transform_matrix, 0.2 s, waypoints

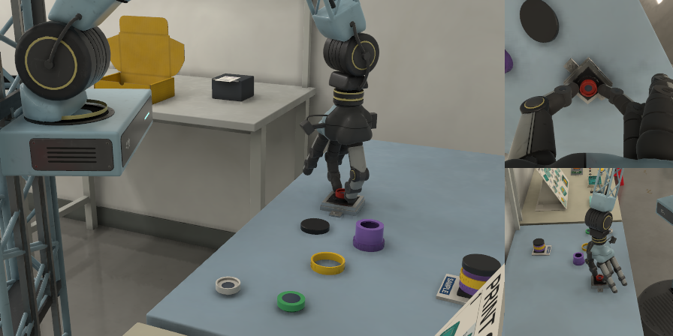R 586 92 45, 0 1 -100, -34 94 1, 34, tips 0 -31 176, 30 112 167, 0 27 178, -30 113 167. Camera 402 -1129 507, 0 94 -33, 100 1 1
matrix: -0.940 -0.342 0.002 0.586 -0.342 0.940 0.007 0.092 -0.004 0.006 -1.000 0.045; gripper: 0.034; thumb: 0.000 -0.031 0.176; index: 0.030 0.112 0.167; middle: 0.000 0.027 0.178; ring: -0.030 0.113 0.167

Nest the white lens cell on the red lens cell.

matrix: -0.940 -0.342 0.002 0.586 -0.342 0.940 0.007 0.092 -0.005 0.006 -1.000 0.045; gripper: 0.045; thumb: 0.000 -0.036 0.176; index: 0.030 0.122 0.160; middle: 0.000 0.032 0.178; ring: -0.030 0.121 0.161
